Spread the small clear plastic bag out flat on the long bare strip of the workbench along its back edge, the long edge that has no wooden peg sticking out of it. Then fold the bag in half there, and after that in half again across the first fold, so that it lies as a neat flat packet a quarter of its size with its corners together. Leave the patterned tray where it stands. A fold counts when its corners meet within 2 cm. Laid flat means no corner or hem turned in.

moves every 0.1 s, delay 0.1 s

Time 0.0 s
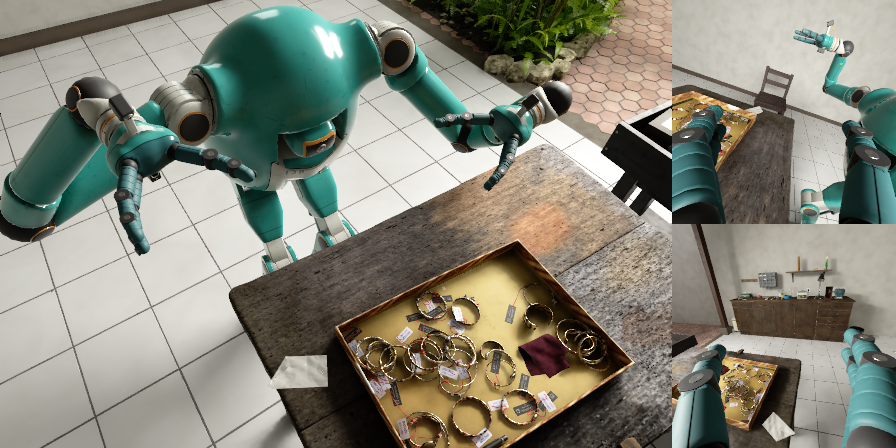C551 R457599339569506428428498431126t500425646i512574647m488574647e366649376 L560641408418507443443474578126t500575645i512426647m488426647e587695483

hold
R500497500 L500497500
R499489501e502493499 L500490501e502488504
R499480502499500499500e502486500 L500481501499500499500e502477507
R499474503e501478501 L499474501e502471507
R499472502499500500500e500473501 L499471501499500500500e503470505
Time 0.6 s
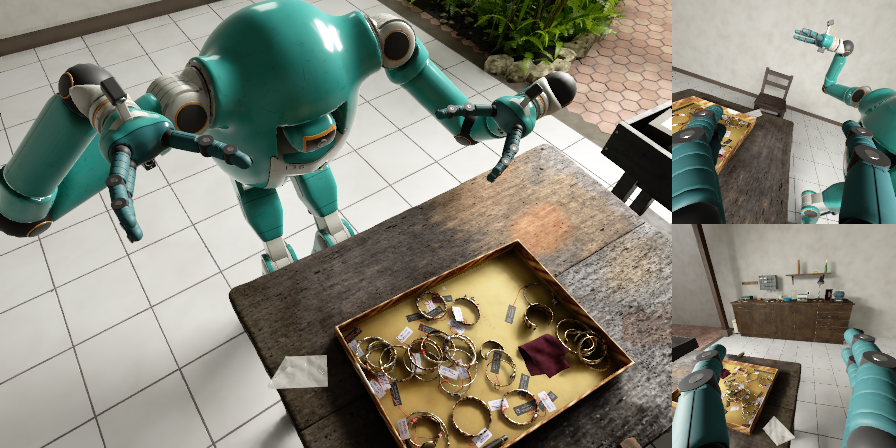C551 R457590340569505428428498431126t500425646i512574647m488574647e367643376 L560633408418507443443475579126t500575645i512426647m488426647e588687484

R499474501e499475502 L500474501e501472504
R499477501e499477504 L500477500e499474504
R499480501e498479505 L499480500e497475505
R500480501e498480506 L500481500e496475506
R500481500e497479507 L500481500e496474506
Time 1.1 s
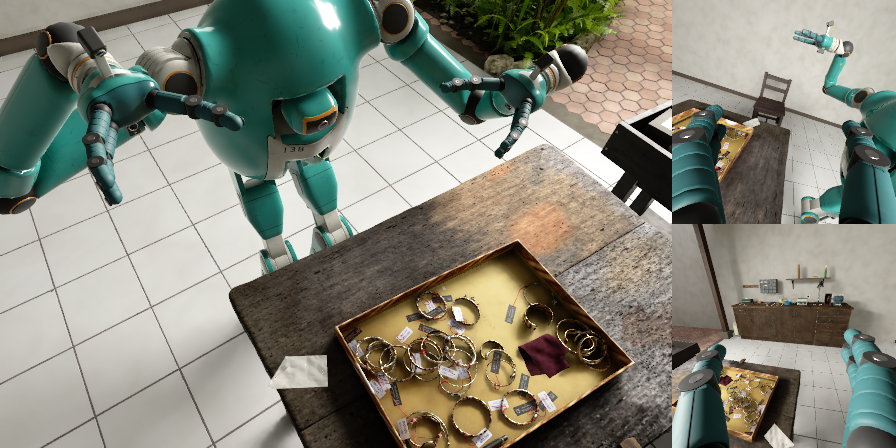C551 R457576341569504428428498431126t500425646i512574647m488574647e366630378 L560619409418507443443476579126t500575645i512426647m488426647e587672487

R501484499e496479508 L500483500e496474508
R502491497501500500500e496484510 L501491499501500500500e493477510
R503501495502500501500e498492508 L502501498502500501500e493486509
R502505496 L501504498
hold
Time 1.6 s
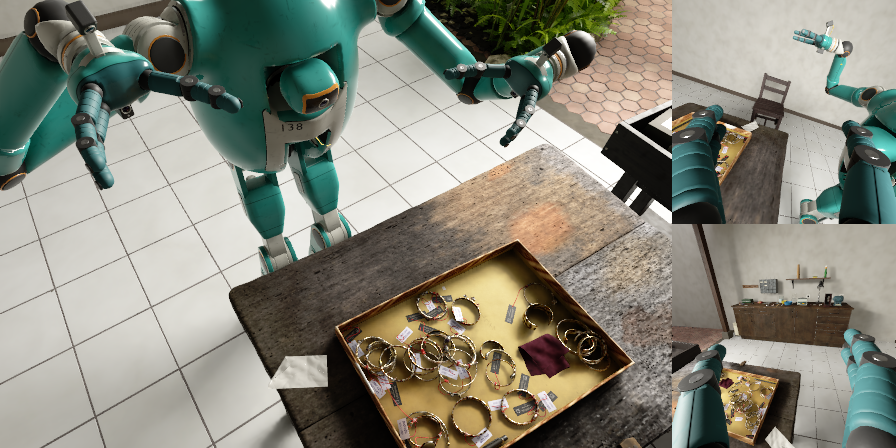C551 R457574339569507428428498431126t500425646i512574647m488574647e364624382 L560617408418507444444473578126t500575645i512426647m488426647e584663491

hold
hold
R500502501502502500500t500502500i500498500m500498500
R501507500504504501500t500511500i500489500m500489500 L500499500
R504514500508507502500t500512500i500488500m500488500
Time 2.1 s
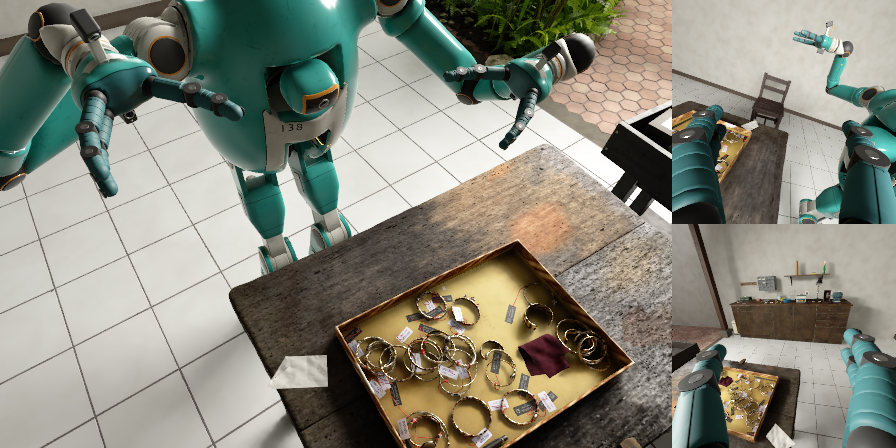C551 R458577339566511425425501434119t500431646i512567647m488567647e364622381 L560616408418507443444474578126t500575645i512426647m488426647e585663491

R506521499511511502500t500511499i500489499m500489499
R507529499515514503500t500508499i500490499m500490499
R508534499518517503500t500506500i500489500m500489500
R506533498518517503500t500506500i500488500m500488500
R504530497516516503500t500506500i500487500m500487500e522478482
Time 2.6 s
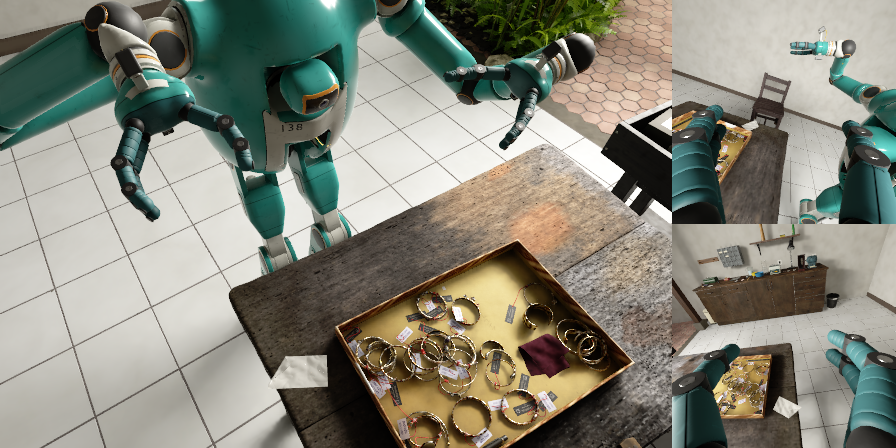C551 R461592338545534417411512457092t500443646i512552647m488552647e366601379 L560616408418507443444474578126t500575645i512426647m488426647e585663491

R505530497516515503500t500507500i500488500m500488500e535502471
R508534496518516503500t500508500i500488500m500488500
R509537497520518504500t500508500i500488500m500488500e544503472
R510539498520519505500t500509500i500488500m500488500e539492479
R509538497520519504500t500509500i500488500m500488500e533489485
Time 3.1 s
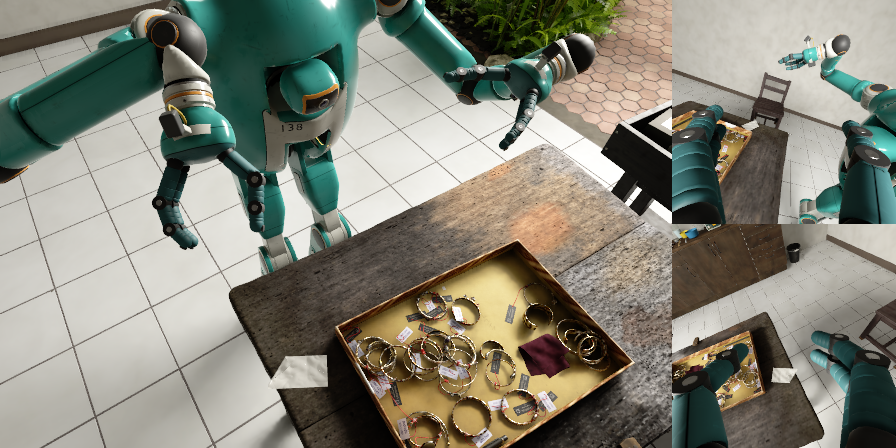C551 R465614336512566426401515497061t500455646i512533647m488533647e387601364 L560616408418507443444474578126t500575645i512426647m488426647e585663491

R508539496520519504500t500509500i500489500m500489500e529490488
R508542495520518504500t500511500i500495500m500495500e526492491
R508544495517516503500t500512500i500496500m500496500e521493494
R509549496514514502500t500512500e517495495
R509556496511510502500t500501500i500497500m500497500e516505495
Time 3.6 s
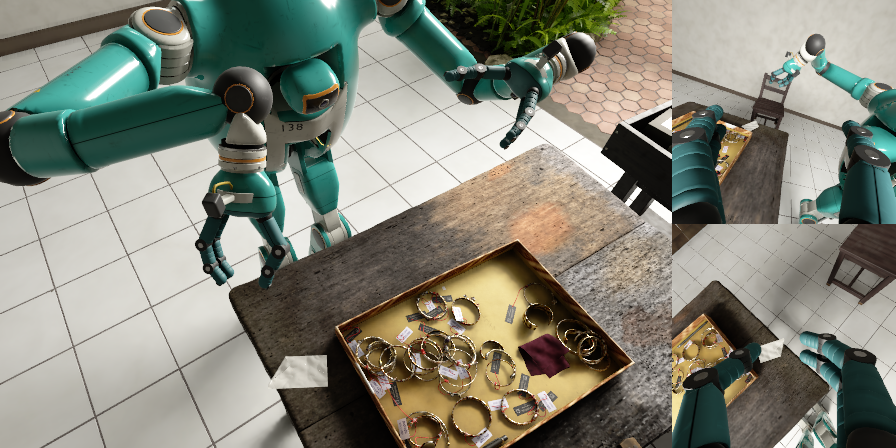C551 R468637334489585449404505529038t500469646i512525647m488525647e401597360 L560616408418507443444474578126t500575645i512426647m488426647e585663491

R510558495508507501500t500503499i500495499m500495499e516518494
R510559495507507501500t500502500i500499500m500499500e516526495
R510561495508507501500t500506499i500498499m500498499
R511557494507506500500t500501500i500502500m500502500
R510556495506506501500t500501500i500501500m500501500
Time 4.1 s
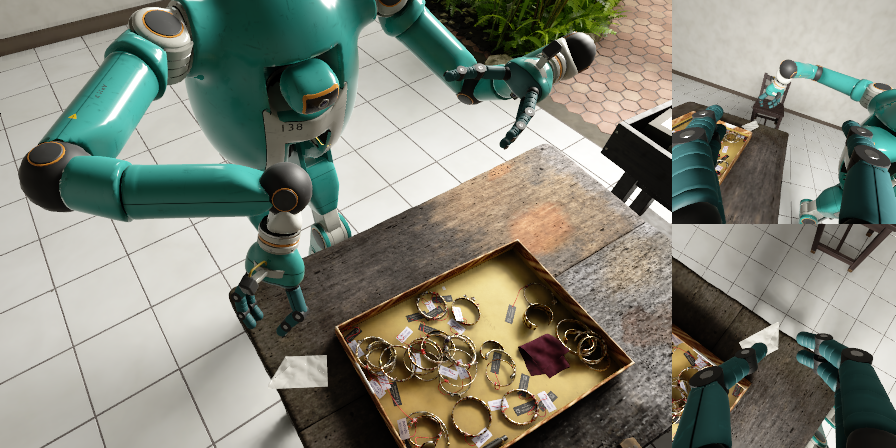C551 R474673331480592466410497543031t500474645i512522646m488522646e411611357 L560616408418507443444474578126t500575645i512426647m488426647e585662491

R508546496505505500500t500501501i500502501m500502501
R506536497504504500500
R504523499503503500500t500502500
R502513499
R501505499
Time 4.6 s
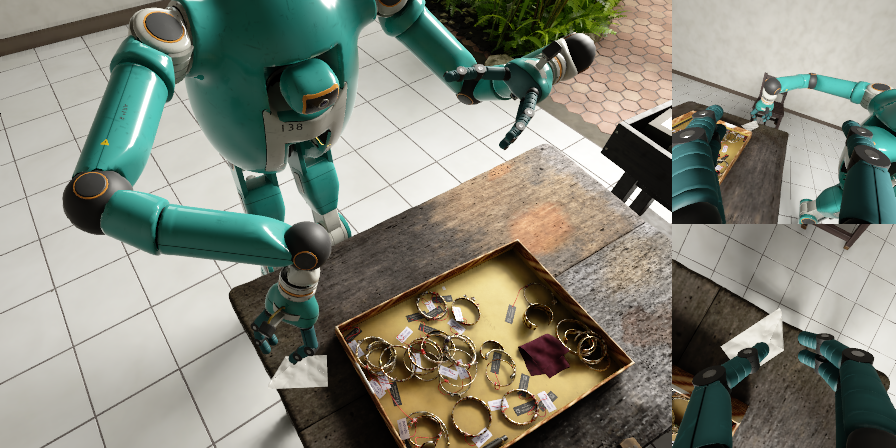C551 R477687330478594473413494548031t500475645i512524647m488524647e417620358 L560616408418507443444474578126t500575645i512426647m488426647e585663491

hold
hold
R500502498
R501506496
R502510494
R502512493
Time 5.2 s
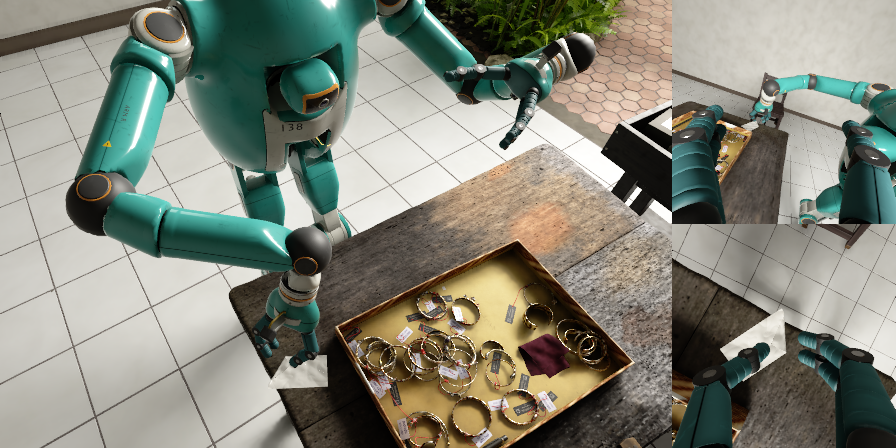C551 R477689329478594473412494548031t500476645i512524647m488524647e418622358 L560616408418507443444474578126t500575645i512426647m488426647e585663491

R501511495
R500510497
R500509499
R500507500
R500504500
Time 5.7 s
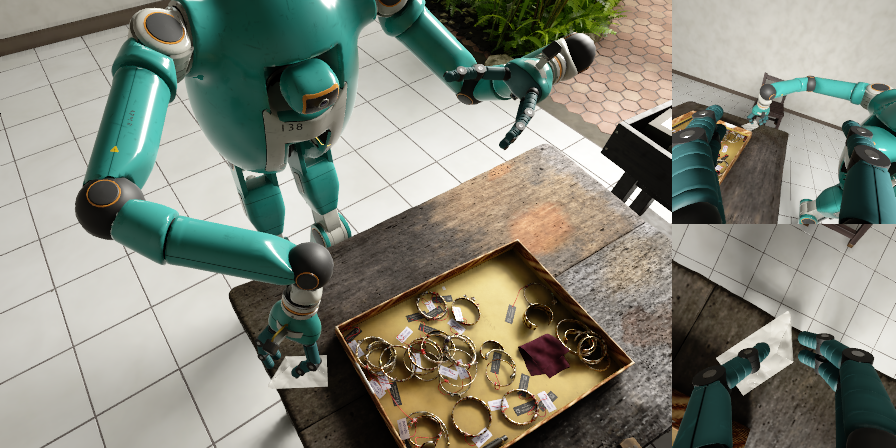C551 R477695327478594473412494548031t500476645i512524647m488524647e419624358 L560616408418507443444474578126t500575645i512426647m488426647e585663491

hold
hold
R499500501t500501500i500498500m500499500
R498497501t500505499i500496499m500496499
R498497501t500508498i500493498m500494499
Rt500506498i500495498m500495499
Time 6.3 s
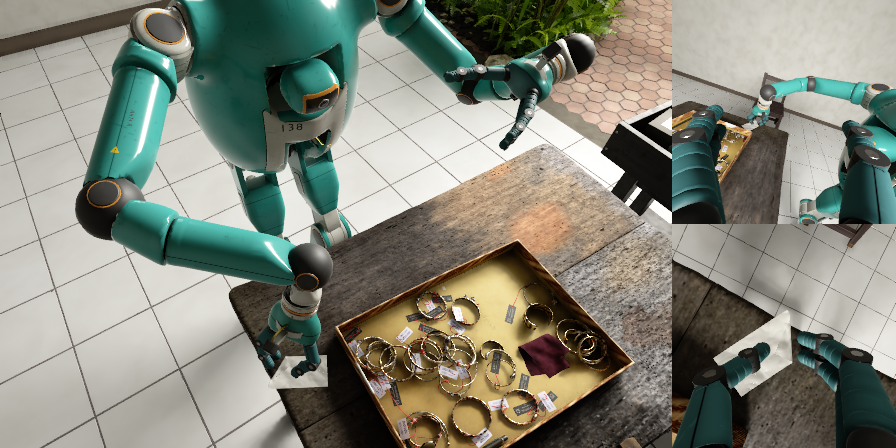C551 R477694327478594473412494548027t500478645i512521646m488522646e418624358 L560616408418507443444474578126t500575645i512426647m488426647e585663491

R498499501t500506498i500495499m500495499
Rt500501502i500498501m500497501
R498499501
Rt500501502i500498501m500498501
R498500501t500504500i500496500m500496500
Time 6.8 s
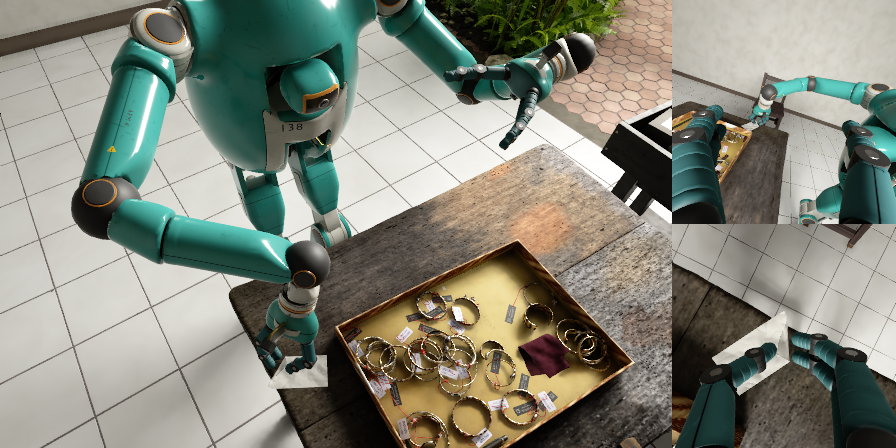C551 R476694328478594472412494548017t500483645i512516646m488516646e417623358 L560616408418507443444474578126t500575645i512426647m488426647e585663491

R498500501t500505500i500496500m500495500
R498500501t500505500i500496500m500495500
R498500501t500505500i500496500m500495500
Rt500505500i500496500m500495500
Rt500505500i500496500m500495500
